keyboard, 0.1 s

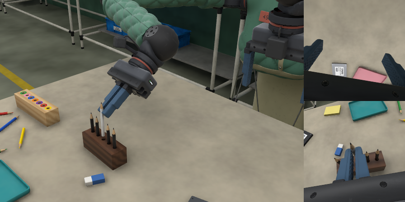R -104 393 662, -60 57 -56, -68 1 74, 6. L 249 311 613, 0 100 0, 78 0 -63, 110. Camera 512, 0 49 87, 100 0 0

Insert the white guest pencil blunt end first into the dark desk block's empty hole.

R> a1 f1 i1 x1
